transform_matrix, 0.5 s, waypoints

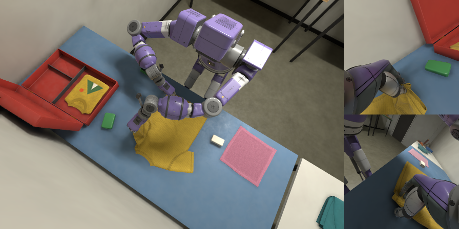R 310 -139 817, 0 0 -100, 1 100 0, 33, tips 15 23 125, 21 72 126, 4 72 125, -13 70 122. L 625 -176 914, 0 -14 -99, -99 14 -2, 0, tips 15 -40 124, 22 -51 126, 3 -48 126, -13 -47 122. Base. Camera 777 87 1899, -31 -11 -94, -53 84 8
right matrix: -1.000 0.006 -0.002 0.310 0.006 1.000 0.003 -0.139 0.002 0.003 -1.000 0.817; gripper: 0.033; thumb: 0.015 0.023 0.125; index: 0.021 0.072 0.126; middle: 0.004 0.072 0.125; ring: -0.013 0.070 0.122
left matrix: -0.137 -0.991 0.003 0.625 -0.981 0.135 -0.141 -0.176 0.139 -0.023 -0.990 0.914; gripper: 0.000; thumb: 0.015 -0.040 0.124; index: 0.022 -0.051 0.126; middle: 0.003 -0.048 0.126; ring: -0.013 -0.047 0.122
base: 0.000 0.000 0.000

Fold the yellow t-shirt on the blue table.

right matrix: -1.000 0.006 -0.003 0.310 0.006 1.000 -0.005 -0.135 0.003 -0.005 -1.000 0.815; gripper: 0.015; thumb: 0.015 0.033 0.125; index: 0.021 0.061 0.126; middle: 0.004 0.062 0.125; ring: -0.013 0.059 0.122
left matrix: -0.138 -0.990 0.003 0.625 -0.981 0.136 -0.141 -0.176 0.139 -0.022 -0.990 0.914; thumb: 0.020 -0.079 0.102; index: 0.018 -0.026 0.113; middle: 0.006 -0.036 0.118
